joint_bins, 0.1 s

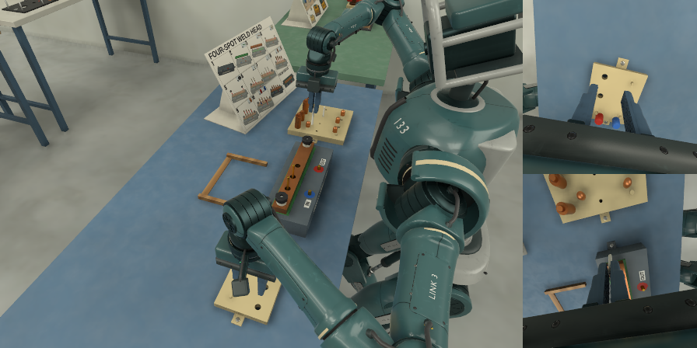R joints 128 51 -112 123 -66 85 -23, 356 -191 168, -1 -1 -100, -100 0 1, 5. L joints 113 90 -102 122 -85 100 -58, 329 402 121, 0 1 -100, 100 1 0, 35. Torso joints 348. Base. Camera 184 723 736, 26 -69 -68, -94 -35 -1

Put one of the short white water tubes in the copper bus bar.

126 113 131 125 130 123 138 0 128 128 128 128 127 127 128 82 129 128 128 128
